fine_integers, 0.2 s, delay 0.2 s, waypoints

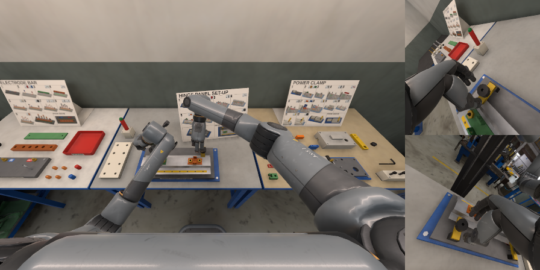R 524 8 118, 0 0 -100, -98 18 0, 44, tips 17 17 123, 26 77 125, 6 77 125, -13 40 66. L 507 279 119, 0 0 -100, -35 -94 0, 44, tips 16 -16 123, 26 -77 125, 6 -77 125, -13 -40 66. Base. Head 0 52. Camera 125 0 716, 61 0 -79, 0 -100 0
52363,783,11802,-20120,24098,40,4353,1684,1684,12311,2629,7712,12465,560,7664,12456,-1309,4003,6642,50652,27932,11859,-30920,5532,-58,4413,1641,-1645,12336,2630,-7729,12499,560,-7687,12461,-1310,-4009,6644,0,0,0,-2,9086

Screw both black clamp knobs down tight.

51860,-101,9890,-20080,24138,42,4424,1693,1676,12312,2602,7746,12445,560,7660,12460,-1311,4002,6652,51460,27786,10558,-30907,5564,-70,4399,1640,-1657,12337,2666,-7706,12496,560,-7775,12457,-1318,-4008,6655,-37,0,-1,1,9084
